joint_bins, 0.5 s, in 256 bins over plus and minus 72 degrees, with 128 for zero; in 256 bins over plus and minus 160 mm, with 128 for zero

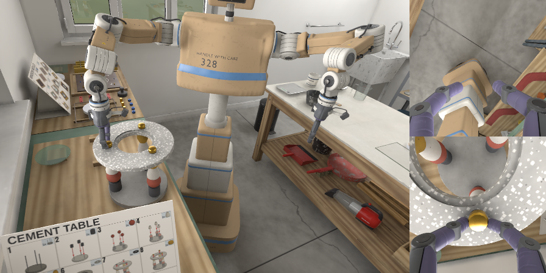R joints 104 34 -119 63 -77 19 104, 478 -394 1065, 0 -1 -100, 97 25 0, 23, tips 0 -20 146, 0 20 146. L joints 128 57 -128 119 -75 14 -58, 332 378 1103, 0 0 -100, 90 -43 0, 42, tips 0 29 146, 0 -29 146. Torso joints 640. Base. Camera 1157 -24 1634, -81 -2 -59, -9 99 8

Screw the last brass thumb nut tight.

128 128 128 127 128 128 128 86 128 115 130 128 143 131 128 128 128 128 128 128 128 85 128 128 128 128 128 128 128 128 128 128
